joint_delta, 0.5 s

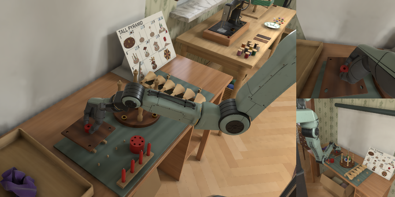R joints -34 15 87 -16 -60 60, 633 351 92, 13 41 -90, 97 -26 2, 14, tips 20 32 148, 21 78 150, 8 54 76, -13 52 67. Torso joints 703. Base. Camera 30 777 821, 48 -62 -62, -75 -66 8

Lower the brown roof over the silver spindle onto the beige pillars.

R595511629584380372486t501516496i502486496m500500500r500500500 B500500500
